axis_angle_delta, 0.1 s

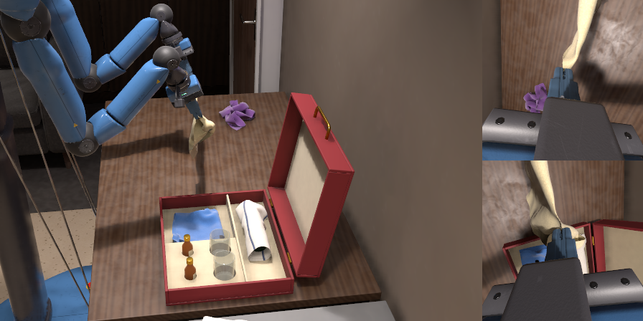R 498 -50 311, 38 24 -89, 92 -1 39, 2. L 500 214 311, 37 -25 -89, -92 1 -39, 1. Base. Camera 359 -1693 1172, 14 84 -53, 99 -16 1

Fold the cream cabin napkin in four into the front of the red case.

right position: 1.7 2.3 -0.5; rotation: 0.47 -0.86 -0.19 0.2; gripper: 0.0
left position: 1.6 2.3 -0.6; rotation: 0.69 -0.63 0.35 0.3; gripper: 0.0
base: 0.0 0.0 0.0
